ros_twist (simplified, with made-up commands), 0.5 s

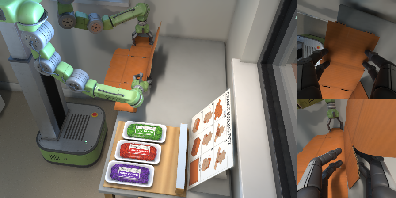R 547 -27 855, 6 94 -34, 100 -8 -3, 26, tips 18 -19 146, 18 23 147, -18 19 147, -18 -19 147. L 480 379 797, 0 0 -100, 97 24 0, 91, tips 18 53 147, 18 -53 146, -18 -53 146, -18 53 146. Base. Camera 725 -1274 2104, -8 66 -75, 99 13 1

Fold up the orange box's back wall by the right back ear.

right_twist: {linear: {x: 0.031, y: -0.095, z: -0.004}, angular: {x: 0.02, y: 0.41, z: -0.16}}
right_gripper: {position: 0.025}
right_thumb: {thumb_x: 0.000, thumb_y: 0.000, thumb_z: 0.000}
right_index: {index_x: 0.000, index_y: -0.003, index_z: 0.000}
right_middle: {middle_x: 0.000, middle_y: -0.003, middle_z: 0.000}
right_ring: {ring_x: 0.000, ring_y: 0.000, ring_z: 0.000}
left_twist: {linear: {x: 0.000, y: 0.001, z: 0.000}, angular: {x: 0.00, y: 0.00, z: 0.00}}
left_gripper: {position: 0.075}
left_thumb: {thumb_x: 0.000, thumb_y: 0.000, thumb_z: 0.000}
left_index: {index_x: 0.000, index_y: 0.002, index_z: 0.001}
left_middle: {middle_x: 0.000, middle_y: 0.000, middle_z: 0.000}
left_ring: {ring_x: 0.000, ring_y: 0.000, ring_z: 0.000}
cmd_vel: {linear: {x: 0.000, y: 0.000}, angular: {z: 0.000}}
